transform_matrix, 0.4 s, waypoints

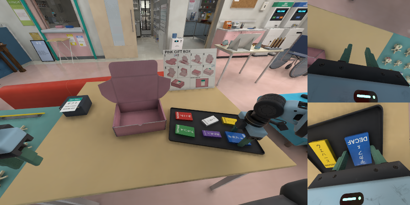R 412 -459 798, 1 -1 -100, -95 33 -1, 67. L 380 318 939, 0 -1 -100, 0 100 -1, 40. Base. Head -9 41. Camera 218 -14 1252, 74 -12 -66, -16 -99 0
right matrix: -0.325 -0.946 0.008 0.412 -0.946 0.325 -0.006 -0.459 0.003 -0.010 -1.000 0.798; gripper: 0.067
left matrix: -1.000 0.000 -0.005 0.380 0.000 1.000 -0.010 0.318 0.005 -0.010 -1.000 0.939; gripper: 0.040
base: 0.000 0.000 0.000
head: -0.165 0.721

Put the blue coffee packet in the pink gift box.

right matrix: -0.325 -0.946 0.009 0.412 -0.946 0.325 -0.005 -0.459 0.002 -0.010 -1.000 0.798; gripper: 0.062
